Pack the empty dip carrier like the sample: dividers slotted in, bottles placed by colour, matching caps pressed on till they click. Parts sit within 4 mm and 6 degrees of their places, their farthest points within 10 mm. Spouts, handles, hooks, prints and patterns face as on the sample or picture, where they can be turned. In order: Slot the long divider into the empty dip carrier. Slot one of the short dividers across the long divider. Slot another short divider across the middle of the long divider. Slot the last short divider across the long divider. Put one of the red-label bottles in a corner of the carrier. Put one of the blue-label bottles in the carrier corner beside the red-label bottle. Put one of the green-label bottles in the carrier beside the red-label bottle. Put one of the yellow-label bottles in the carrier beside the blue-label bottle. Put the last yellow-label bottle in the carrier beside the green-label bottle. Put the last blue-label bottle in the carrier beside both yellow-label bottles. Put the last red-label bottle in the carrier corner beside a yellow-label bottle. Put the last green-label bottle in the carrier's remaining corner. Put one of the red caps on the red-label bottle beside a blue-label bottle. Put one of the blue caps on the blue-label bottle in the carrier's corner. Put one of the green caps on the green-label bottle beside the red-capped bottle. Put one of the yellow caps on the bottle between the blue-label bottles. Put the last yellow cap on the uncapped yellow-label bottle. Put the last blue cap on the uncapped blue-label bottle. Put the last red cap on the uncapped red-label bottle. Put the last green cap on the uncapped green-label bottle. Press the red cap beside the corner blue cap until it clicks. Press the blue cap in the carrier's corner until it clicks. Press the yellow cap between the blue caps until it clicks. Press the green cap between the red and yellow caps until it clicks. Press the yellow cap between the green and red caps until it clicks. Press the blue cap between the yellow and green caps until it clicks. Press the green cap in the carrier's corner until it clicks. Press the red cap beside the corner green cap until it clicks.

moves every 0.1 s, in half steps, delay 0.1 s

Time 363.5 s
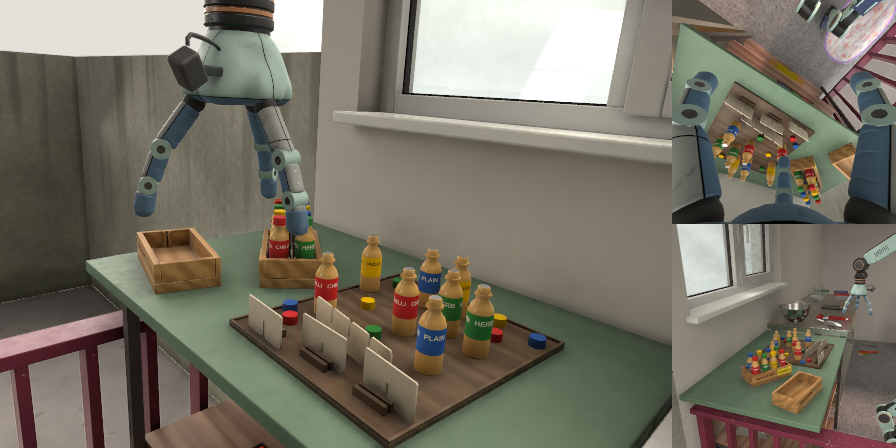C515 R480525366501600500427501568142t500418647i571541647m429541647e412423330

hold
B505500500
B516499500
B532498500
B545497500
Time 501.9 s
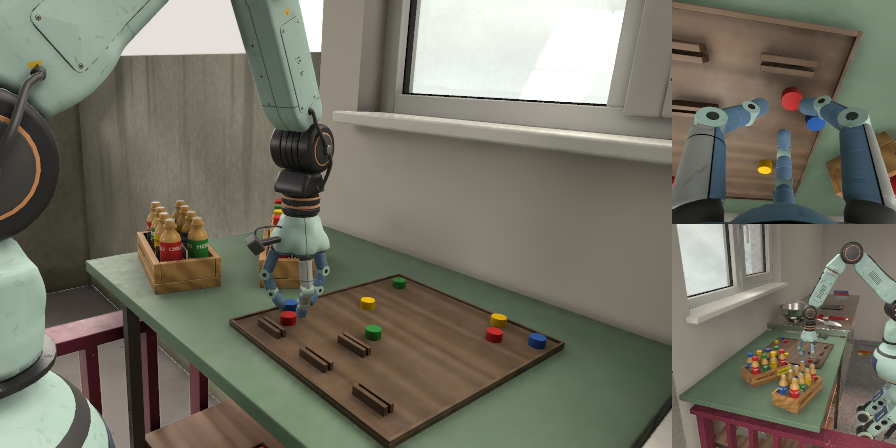C515 R490583441501600501472500596038t500473646i524513646m476514646e464448400

hold
hold
R497516497t500505500i496498500m504498500
R494530498
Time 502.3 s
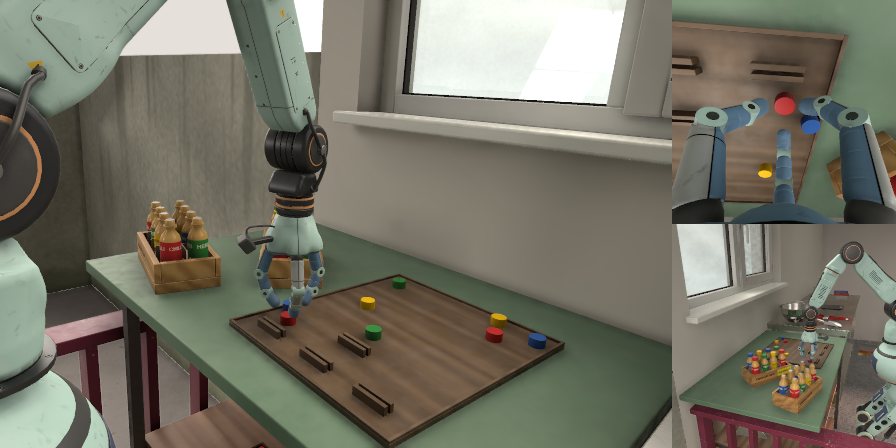C515 R488583441501600500476500597038t500473646i524513646m476514646e464448400

R496528499i496498500
R499518499t500505500i496498500m504498500
R501508499t500505500i496498500m504498500
Ri496498500
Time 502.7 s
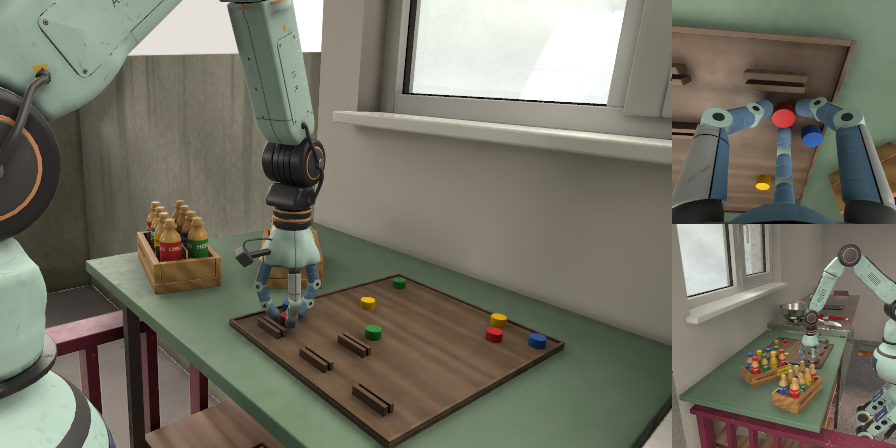C515 R487588441500600500476500597027t500479646i519511646m481511646e465451403

R500502500t500505500i496498500m504498500
Rt500501500i499500500m501499500
Rt500504498i494497497m506497497
Rt500509496i488493494m512493494
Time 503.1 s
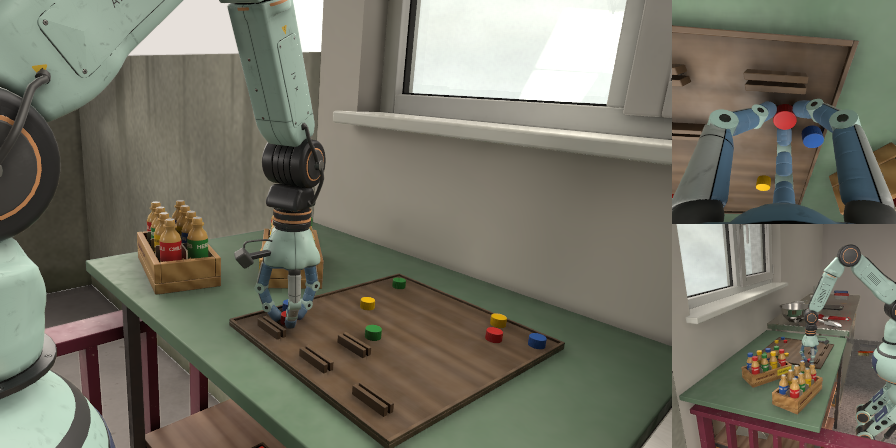C515 R487588441501600500476500597023t500482647i517510647m483510647e465451403

Rt500513494i483490491m516491491
R500496500t500512494i484491492
R499478501501502501500
R495454506i485492492
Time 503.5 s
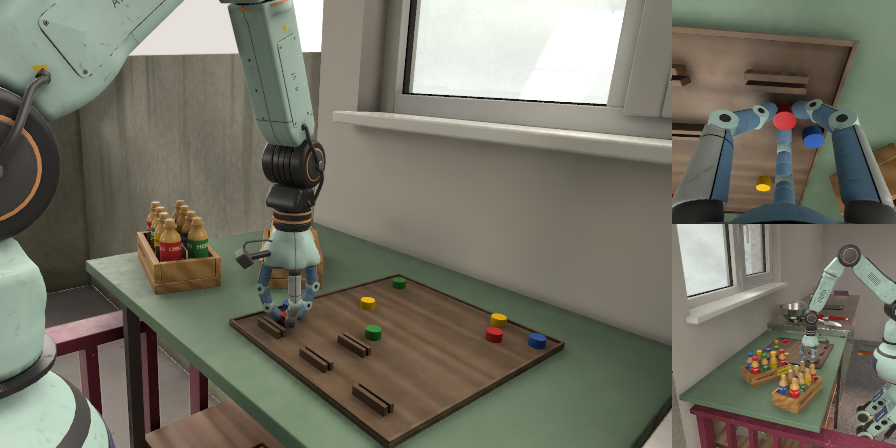C515 R487588441501600500476500597019t500483646i516509646m484509646e465451403

R479432521501506499500
R460422536500512500500
R441428552500518500500
R433444561500520500500
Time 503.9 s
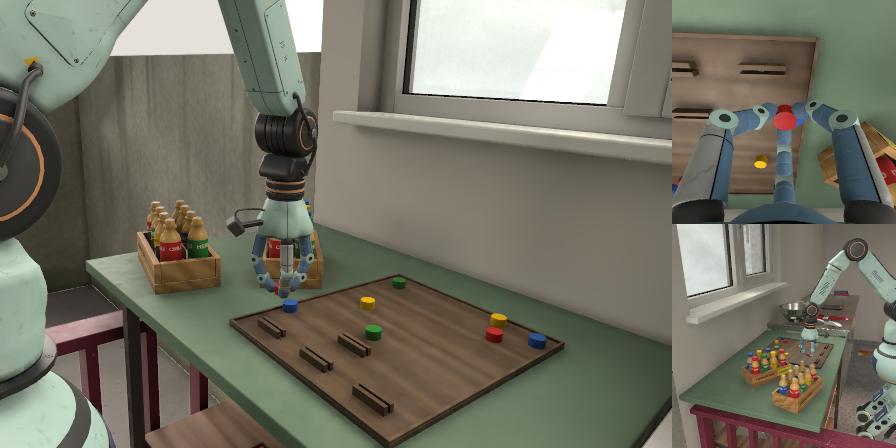C515 R482575445501600501481499598019t500483646i516509646m484510646e459443397

R426454565499520501500
R425462567499522501500
R422464570500522500500
R423466568501522501500
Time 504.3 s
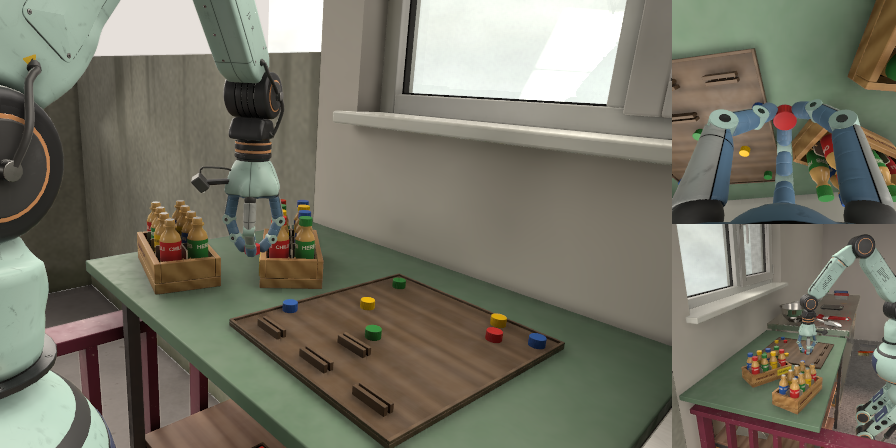C515 R467564459501600501497500600019t500483646i516509646m484510646e450441399

R422464570501522501500
R422464570501522501500
R422466567500522503500
R422466567499524501500
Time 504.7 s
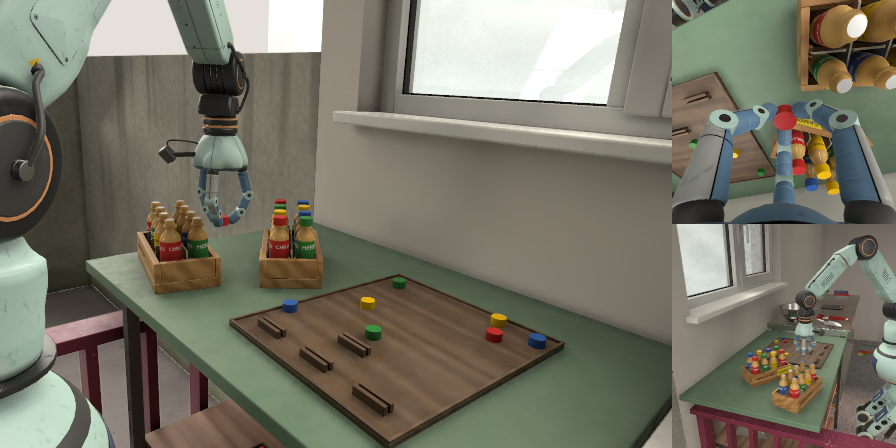C515 R450556474501600501513499599019t500483646i516509646m484510646e442443403

R423466568500524500500
R422466570501522501500
R422466570501522501500
R423468568501522501500
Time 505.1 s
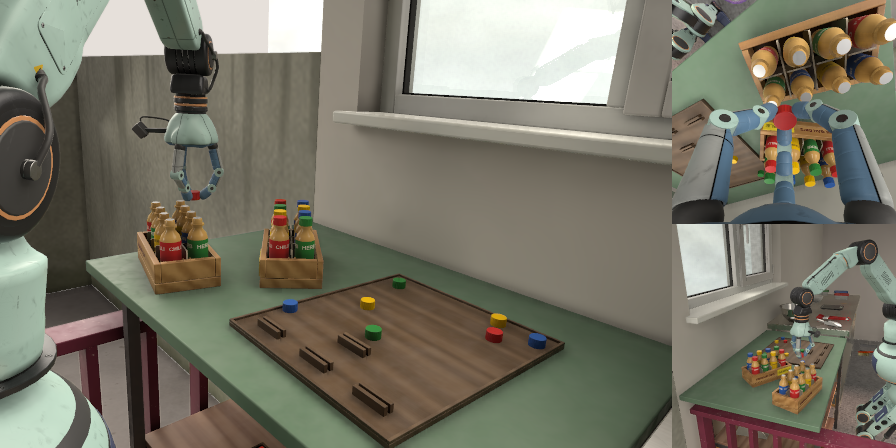C515 R433548489501600500530499595019t500483646i516509646m484510646e435448411

R423478568501522501500
R423492568500522500500m514490492
R438520557500518500500
R454542542501514501500
